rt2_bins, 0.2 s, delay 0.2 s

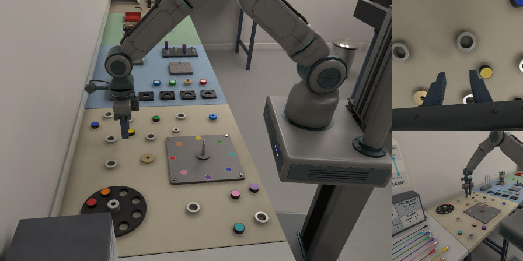R 626 76 902, 0 1 -100, 17 -98 -1, 37. Base. Camera 414 880 1490, 0 -81 -58, -100 -3 5

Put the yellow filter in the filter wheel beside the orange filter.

0 128 116 124 128 128 128 170 128 128 128
